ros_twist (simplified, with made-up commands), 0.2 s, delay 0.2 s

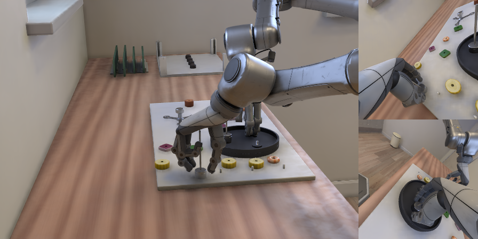R 564 -81 41, 2 -2 -100, 5 100 -2, 28, tips 15 28 134, 25 73 136, 7 72 135, -11 44 71. L 715 126 41, -1 0 -100, -87 50 1, 32, tips 15 -27 134, 26 -75 136, 7 -74 135, -11 -44 71. Base. Camera 824 1085 473, -7 -94 -32, -100 8 -3

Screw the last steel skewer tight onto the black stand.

right_twist: {linear: {x: 0.001, y: 0.001, z: 0.002}, angular: {x: 0.02, y: 0.00, z: 2.04}}
right_gripper: {position: 0.028}
right_thumb: {thumb_x: 0.000, thumb_y: 0.000, thumb_z: 0.000}
right_index: {index_x: 0.000, index_y: 0.000, index_z: 0.000}
right_middle: {middle_x: 0.000, middle_y: 0.000, middle_z: 0.000}
right_ring: {ring_x: 0.000, ring_y: 0.000, ring_z: 0.000}
left_twist: {linear: {x: 0.000, y: 0.000, z: -0.004}, angular: {x: 0.00, y: 0.00, z: 0.00}}
left_gripper: {position: 0.022}
left_thumb: {thumb_x: 0.002, thumb_y: -0.007, thumb_z: 0.003}
left_index: {index_x: 0.000, index_y: 0.015, index_z: 0.000}
left_middle: {middle_x: 0.000, middle_y: 0.013, middle_z: 0.001}
left_ring: {ring_x: 0.000, ring_y: 0.000, ring_z: 0.000}
cmd_vel: {linear: {x: 0.000, y: 0.000}, angular: {z: 0.00}}
